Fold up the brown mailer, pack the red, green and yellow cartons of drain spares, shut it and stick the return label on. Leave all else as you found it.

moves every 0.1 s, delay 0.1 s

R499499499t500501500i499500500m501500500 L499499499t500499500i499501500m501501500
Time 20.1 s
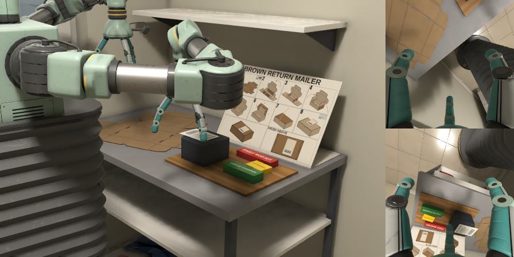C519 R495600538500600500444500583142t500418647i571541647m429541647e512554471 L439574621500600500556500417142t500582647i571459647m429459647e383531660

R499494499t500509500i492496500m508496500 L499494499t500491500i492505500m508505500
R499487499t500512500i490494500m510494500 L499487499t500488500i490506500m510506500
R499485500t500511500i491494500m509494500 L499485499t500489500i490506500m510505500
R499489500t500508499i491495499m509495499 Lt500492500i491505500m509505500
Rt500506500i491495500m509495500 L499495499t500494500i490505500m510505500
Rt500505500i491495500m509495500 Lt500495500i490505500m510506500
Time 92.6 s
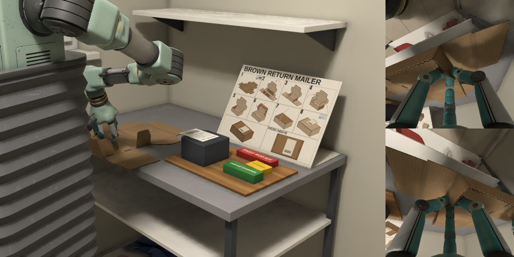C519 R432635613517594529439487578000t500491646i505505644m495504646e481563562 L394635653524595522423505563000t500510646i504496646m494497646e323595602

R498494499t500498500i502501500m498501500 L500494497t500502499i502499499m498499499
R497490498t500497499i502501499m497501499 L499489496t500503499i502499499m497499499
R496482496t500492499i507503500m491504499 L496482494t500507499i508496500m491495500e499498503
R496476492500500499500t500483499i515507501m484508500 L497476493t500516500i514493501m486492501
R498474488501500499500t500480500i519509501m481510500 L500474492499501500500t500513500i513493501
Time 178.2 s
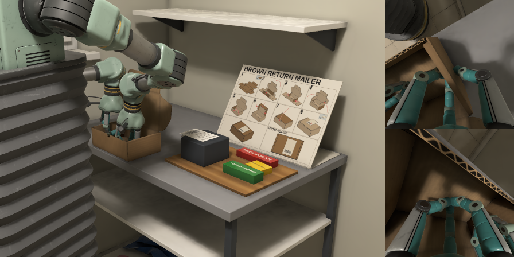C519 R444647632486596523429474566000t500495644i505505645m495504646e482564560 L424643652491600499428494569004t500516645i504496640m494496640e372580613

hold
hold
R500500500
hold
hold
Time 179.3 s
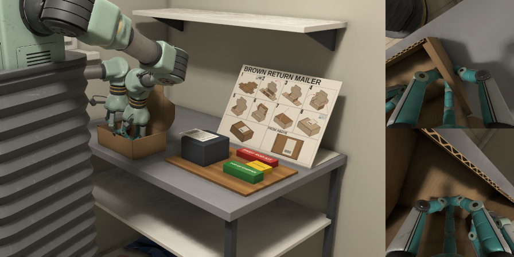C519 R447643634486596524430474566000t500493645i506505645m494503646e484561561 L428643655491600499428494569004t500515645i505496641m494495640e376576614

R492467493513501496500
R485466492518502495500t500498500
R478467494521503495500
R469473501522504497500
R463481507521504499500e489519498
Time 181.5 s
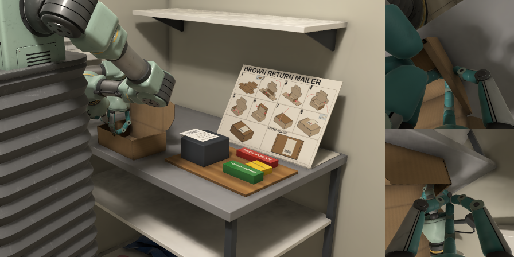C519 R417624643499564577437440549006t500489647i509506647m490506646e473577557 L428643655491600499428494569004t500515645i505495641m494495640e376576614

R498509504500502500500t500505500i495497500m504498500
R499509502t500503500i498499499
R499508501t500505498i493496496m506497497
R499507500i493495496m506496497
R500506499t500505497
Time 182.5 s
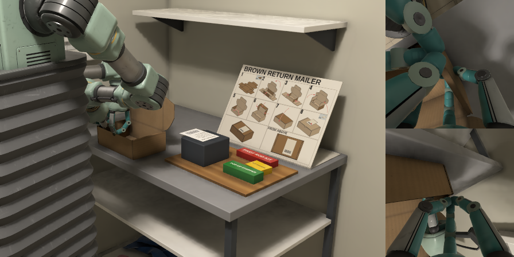C519 R417630646502563577438440550000t500497645i505506648m494506647e469579557 L428643655491600499428494569004t500515645i504495641m494495640e376576614

R498506499t500515489i474483478m525484479
Rt500509494i481487486m518488487
Rt500502498i490492493m510493494
Rt500509493i481488485m518489486
Rt500516487i473483474m527484476 Lt500489494i492506494m507505495
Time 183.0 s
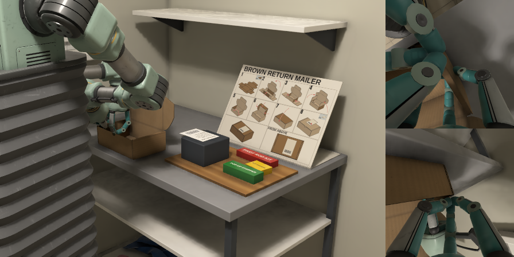C519 R417630646502563578438440550000t500497644i505506648m494506647e469579557 L428643655491600499428494569004t500515645i504495641m494495640e376576614

R498506498 Lt500499500i499501500m501501500
R498506498t500515488i473484476m526485477 Lt500501500i501499500m499499500
R498506498t500509492i479487483m520488484 Lt500502500i502499500m498499500
R498507497t500503497i487491491m512492491 Lt500502500i502498500m498499500
Rt500490504i503500502m498500502 L499500498
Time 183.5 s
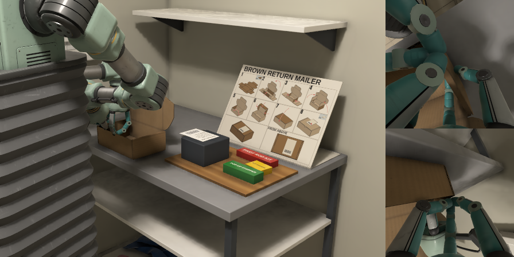C519 R417631646502563577438440550000t500498641i505506646m494506646e469579557 L428643655491600499428494569009t500518646i507494641m492494641e376576614

Rt500489504m498501502 Lt500501499i501499500
Rt500489504m498500502
Rt500488505i501499500m500499500
Ri499498500m502498500
Rt500489506i499498499m503498499
R499506497t500492503i491493493m509494493
Rt500500499i480487484m519488485
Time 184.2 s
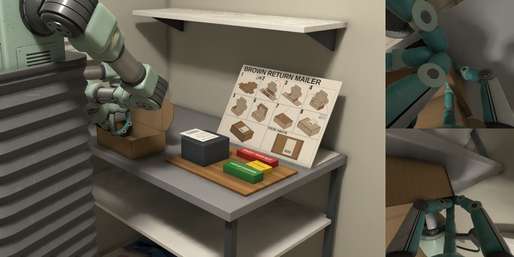C519 R416631646502563577438440550000t500497640i508506648m492506648e468579557 L428644655491600499428495569011t500520645i508493641m491493641e376576614

Rt500507495i473483475m526484476
R500505497i474484477m525485478 Lt500502501i504498501m497498501
R500499497t500497501i485491487m514492488 L499498499500501499500t500504501i509496503m493497503
R500492497t500474507i512507500m488507500 L499498499501501499500i511496504m491496504
R501487496t500461508i533519502m467519502 L499498499501502498500t500503501i509496504m491496504
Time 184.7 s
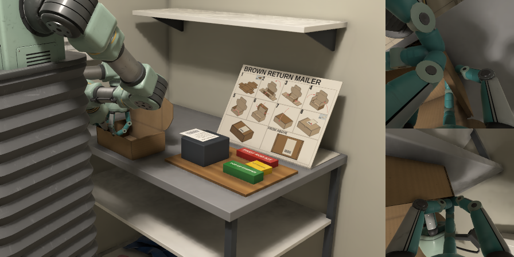C519 R416631646502564577438441551000t500497638i505504645m494504645e468579557 L428644655492600499428495570017t500521645i511492642m489492642e376577614

R501485495t500455508i537522502 L498497498502502498500t500502501i506498503m493497503
R504486489t500468503m472517502 L498497498502502497500i504499502
R506482483t500481500i514508499m475514500 L497499497502502497500
R511479471t500489499i505502499m474514499 L497501497502502497500m497499501
R514479462500500500500t500498500i501500500m477512499e527500480 L498500497502502496500i501499500
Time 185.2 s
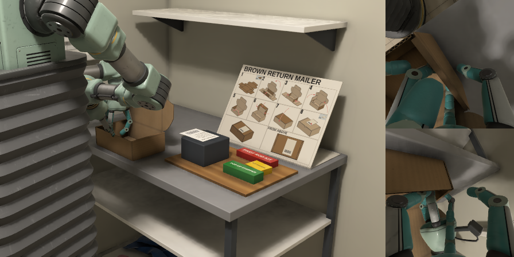C519 R417626642501564577438441551074t500449646i541524647m469519646e471579556 L428643655494600501430495572032t500525647i521488647m480488646e374578614

R517479459497500499500t500504500m483509498e530495481 L498497498m499500500
R522481461492499499500t500507501 L498491499
R526482466486499498500m503497500 L500481499501501498500
R532483469480498498500m510494502 L500472499
R538482468474496497500t500501500m511494502e536457504 L499465499
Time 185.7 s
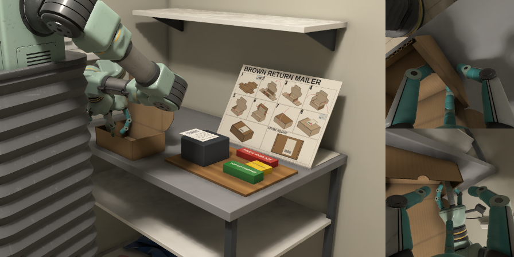C519 R424619627501570572437445555090t500450647i542524647m447530645e483577548 L427641655497600502432496573034t500525647i522487647m478488646e370580614

R543480465470494496500 L499463499500500500500
R546479461469491495500 L499467499
R546480458469488494500 L500475499
R544482458471484493500 L499484499
R540484460474482493500
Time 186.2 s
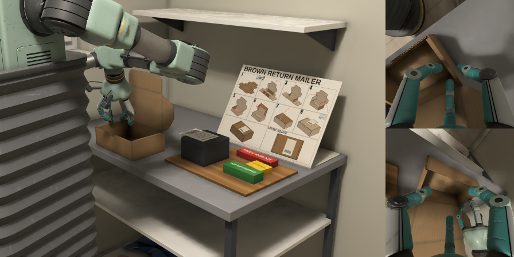C519 R442612612502592539428474564081t500451647i542524647m457525647e499557549 L427628655498600503432496573034t500525647i522487647m478488646e369578616

R534486465478482494500 L499496498
R528488470481484496500
R521491477486488497500
R515493483490491497500
R509496490494495498500
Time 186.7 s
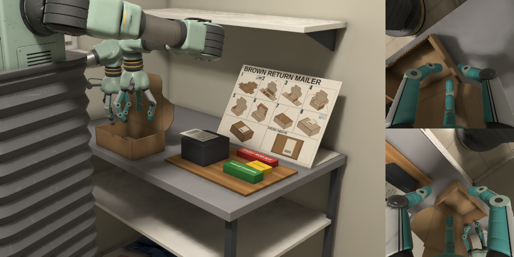C519 R457608597504599510413498550081t500451647i542524647m457525647e507543545 L427626655498600503432496573034t500525647i522487647m478488646e369578616

R504497495
hold
hold
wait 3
R498499500 L498498499
hold
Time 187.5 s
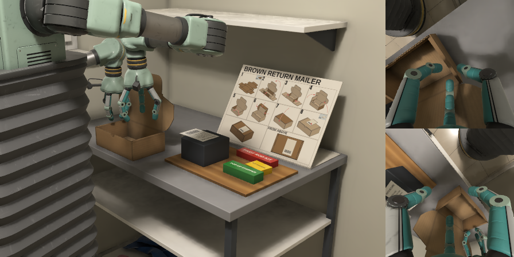C519 R459607594505600505411502546081t500451647i542524647m457525647e508541545 L427626655498600503432496573034t500525647i522487647m478488646e369578616

hold
hold
L498498497502499501500t500497500i497502500m502501500
L497498496505499503500t500495500i496503500m504502500
L496499495507499504500t500495500i496503500
L496499495507499504500t500495500i495503500m504502500
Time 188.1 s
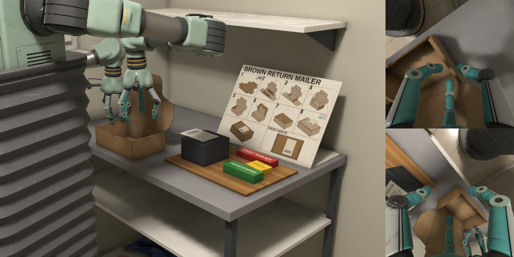C519 R459607595505600505411502546081t500451647i542524647m457525647e508541545 L427626655496600505432494573030t500522647i520488647m480488646e369578616

L496499496507499504500t500495500i495503500m504502500
L496498496506499503500t500495500i495503500m504502500
L497500497505499502500t500495500i495503500m504502500
L498503498t500495500i495503500m504502500
L498505499501500501500t500495500i495503500m504502500
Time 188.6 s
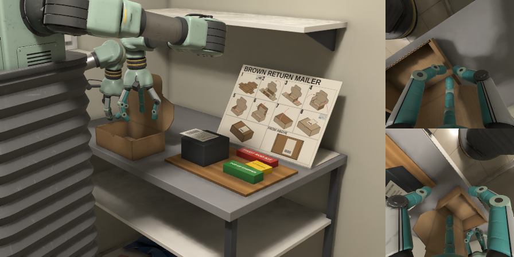C519 R459607595505600505411502546081t500451647i542524647m457525647e508541545 L426626654491599514431484571015t500515647i513493647m485491646e369580614

L499505499t500495500i495503500m504503500
L499505499t500495500i495503500m504503500
L499505498t500495500i495503500m504503500
L499504498t500495500i496502499m504502500
L498504498m505502500
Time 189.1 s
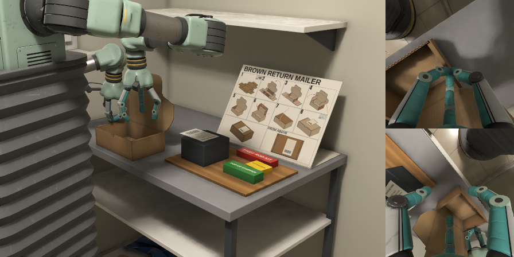C519 R459607595505600505411502546081t500451647i542524647m457525647e508541545 L426629654490598515431482570002t500508647i507496648m491495647e369581613

L498506499t500497499m505503500
R499499500 L498508499t500494497i494503497m505503497
L498509500i492504497m505503497
L497511500t500493497i492503497
Lt500494497m505502497
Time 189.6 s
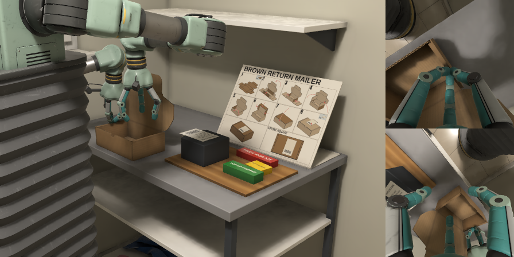C519 R459607594505600505411502546081t500451647i542524647m457525647e508541545 L426630653491598515431482571000t500507648i506498647m493496647e369581613

L497510500i493502497
Li494501498
Lt500494497
hold
Lt500495497i494500498
L497506500t500497498i496498499m502500499
L497499500t500508499i506493501m494496500
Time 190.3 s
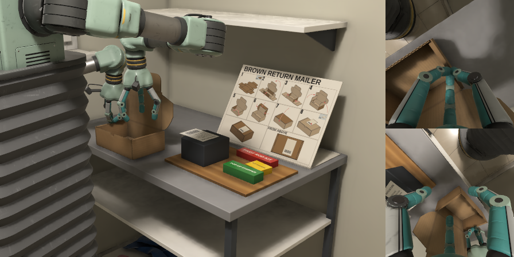C519 R459607594505600505411502546081t500451647i542524647m457525647e508541545 L426630653490598515431482571000t500508648i507499646m493497646e369581613

L496492500t500517499i516487501m485491500
L495486500t500522500i520486501m482490501
L490479498499500498500t500516500i520488501m485491501
L483477497498500495500i509495500m492495500
L471475498495500492500m497498500
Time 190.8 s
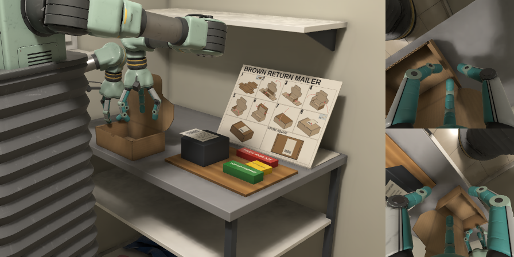C519 R459607595505600505411502546081t500451647i542524647m457525647e508541545 L425627654490598515431483571038t500528647i524485647m478487647e368581614

L460474500493500489500t500500499i499501500e451500515
L453473501492500487500t500499500e438493521
L452473501492501487500t500499500e433487523
L458476499492501489500i499501500
L467481498493501491500t500499500i499501500
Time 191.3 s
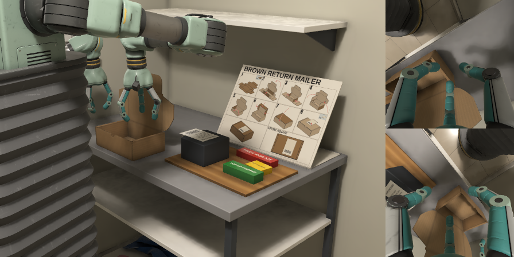C519 R459607595505600505411502546081t500451647i542524647m457525647e508541545 L410617653506600506430500571043t500530647i526484647m475486647e346580620

L479487498495500494500i499501500
L489492499
L496496499499500499500
hold
hold
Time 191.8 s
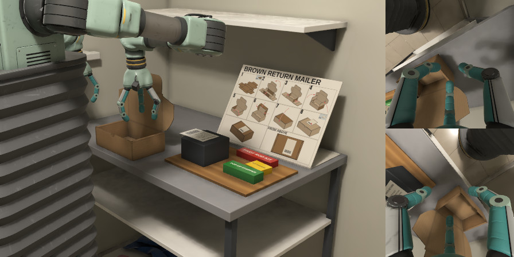C519 R459607595505600505411502546081t500451647i542524647m457525647e508541545 L401612653515599500431510572042t500529647i525485647m475486647e334578622

hold
hold
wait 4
L500499499 B503499500
B512496500
L501499500 B522493499
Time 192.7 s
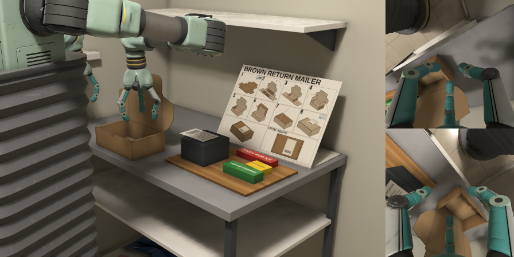C519 R459607595505600505411502546081t500451647i542524647m457525647e508541545 L401611653515599500431510572042t500529647i525485647m475486647e334578623

B527491499
B523493499
B513496500
hold
hold
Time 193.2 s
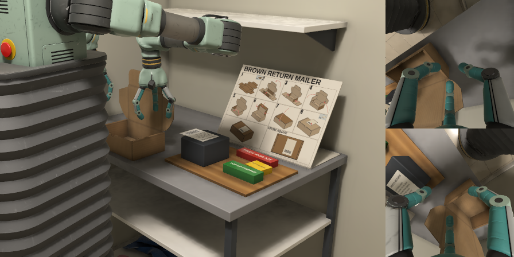C519 R469608604504600505411502546081t500451647i542524647m457525647e516541553 L412613662514599499431510572042t500529647i525485647m475486647e343578630

hold
hold
hold
hold
hold
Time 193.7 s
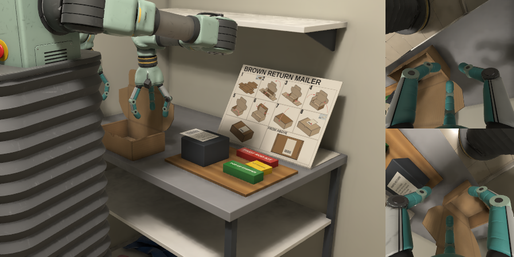C519 R467607602505600505411502546081t500451647i542524647m457525647e516541552 L410612661515599500431510572042t500529647i525485647m475486647e343578630

hold
hold
hold
hold
hold
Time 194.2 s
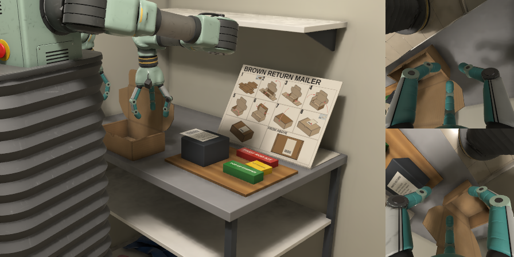C519 R467607602505600505411502546081t500451647i542524647m457525647e516541552 L410612660515599500431510572042t500529647i525485647m475486647e343578630

R503501497500496499500t500492500i507504500m494504500
R507502493500491497500t500488500i510506500m490506500
R512504488500485495500m491505500
R517506484500479494500 L499498498
R523509480501473492500
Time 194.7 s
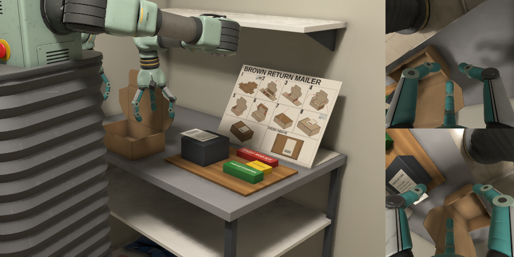C519 R470608600508600506407505536102t500441647i551529647m449530647e517541551 L410612661515599500431510572042t500529647i525485647m475486647e343578630

R528510478501468490500
R532511482501465489500
R535510488500465489500
R538507503499467489500
R542504516498469489500
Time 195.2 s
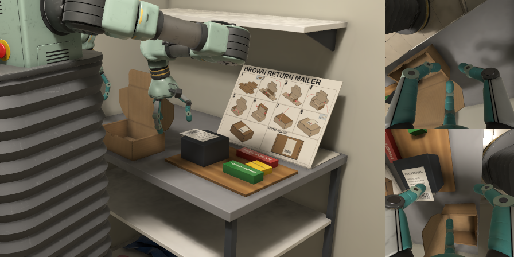C519 R483613594517598513402519490104t500440647i552530647m448530647e522545539 L410612660515599500431510572042t500529647i525485647m475486647e343578630

R546502525498473490500
R550501526498477491500
R554500516499482493500
R558500503500486494500
R560500488500490496500
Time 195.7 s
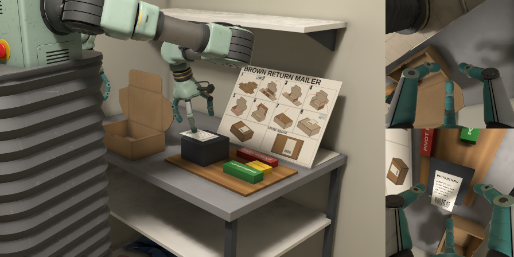C519 R504614603524595517415530456104t500440647i552530647m448530647e524545534 L410612661515599500431510572042t500529647i525485647m475486647e343578630

R561501478500493497500
R561501472500495498500
R560502469500496498500
R560501469500496498500
R559501469500496498500
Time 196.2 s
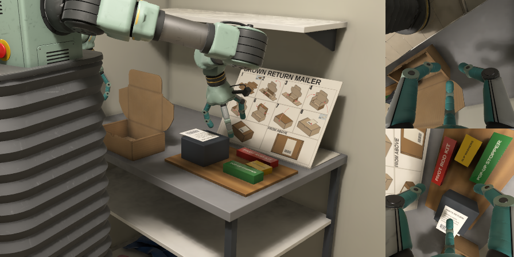C519 R530615594526595519421532448104t500440647i552530647m448530647e529543517 L410612660515599500431510572042t500529647i525485647m475486647e343578630

R556501471500497498500
R551501473500497498500
R541503479
R530507484500498499500
R516513491
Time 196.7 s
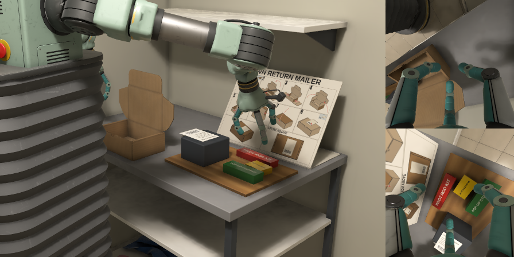C519 R552617583527594520424534445104t500440647i552530647m448530647e531541504 L410612660515599500431510572042t500529647i525485647m475486647e343578630

R507516495
R500513499
hold
R498501500
hold
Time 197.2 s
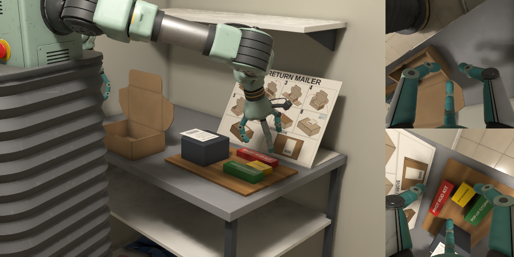C519 R556622581527594521425534444104t500440647i552530647m448530647e530543503 L410612660515599500431510572042t500529647i525485647m475486647e343578630

hold
R499507500
R500516500
R500525501
R500529501
R500528500
